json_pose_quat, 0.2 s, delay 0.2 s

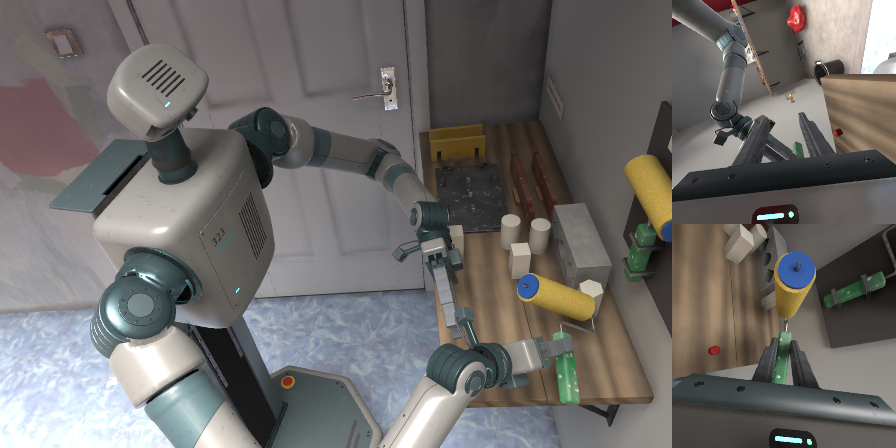R 699 16 142, 59 63 -49, 70 -11 71, 23. L 516 31 133, 35 -91 -23, 13 29 -95, 54. Base. Camera 616 -579 997, -33 66 -67, 94 30 -16
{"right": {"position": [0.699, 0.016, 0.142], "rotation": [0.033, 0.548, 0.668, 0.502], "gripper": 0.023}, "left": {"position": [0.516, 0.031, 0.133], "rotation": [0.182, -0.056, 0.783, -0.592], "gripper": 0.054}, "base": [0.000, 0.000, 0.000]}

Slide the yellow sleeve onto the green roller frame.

{"right": {"position": [0.664, 0.012, 0.146], "rotation": [-0.006, 0.678, 0.618, 0.398], "gripper": 0.016}, "left": {"position": [0.506, 0.033, 0.103], "rotation": [0.200, -0.183, 0.693, -0.668]}}
